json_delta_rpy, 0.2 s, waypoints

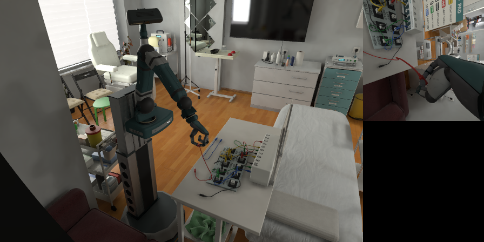R 521 -116 1200, 10 -53 -84, 84 49 -21, 0, tips 18 36 106, 19 57 107, 7 45 62. Base. Camera 1026 -962 1915, -51 71 -49, 82 57 -3

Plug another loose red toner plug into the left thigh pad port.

{"arm": {"position": {"x": 3.1, "y": -3.4, "z": -39.1}, "rotation": {"roll": -0.1, "pitch": -0.7, "yaw": -0.2}, "thumb": {"thumb_x": 0.6, "thumb_y": 11.7, "thumb_z": -6.0}, "index": {"index_x": 3.0, "index_y": -11.9, "index_z": -7.0}, "middle": {"middle_x": 0.0, "middle_y": 0.0, "middle_z": -0.1}}}
